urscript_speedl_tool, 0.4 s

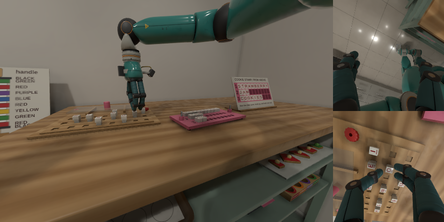R -116 79 403, 0 100 1, 59 0 -81, 24, tips 0 -21 145, 12 20 147, -12 20 147. L -368 -123 -198, 0 100 0, 70 0 72, 126, tips 0 75 145, 12 -74 147, -12 -74 147. Base. Head -46 14. Camera 135, 0 24 97, 100 0 0

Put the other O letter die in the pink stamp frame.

speedl(in_tool([-0.001, 0.000, 0.011, 0.00, 0.00, 0.00]), a=5) # right
rq_move(207) # right
set_thumb([0.000, 0.000, 0.000]) # right
set_index([0.000, 0.000, 0.000]) # right
set_middle([0.000, 0.000, 0.000]) # right
speedl(in_tool([0.000, 0.000, 0.000, 0.00, 0.00, 0.00]), a=5) # left
rq_move(0) # left
set_thumb([0.000, 0.000, 0.000]) # left
set_index([0.000, 0.000, 0.000]) # left
set_middle([0.000, 0.000, 0.000]) # left
set_base([0.000, 0.000, 0.000])
set_head([0.00, 0.00])
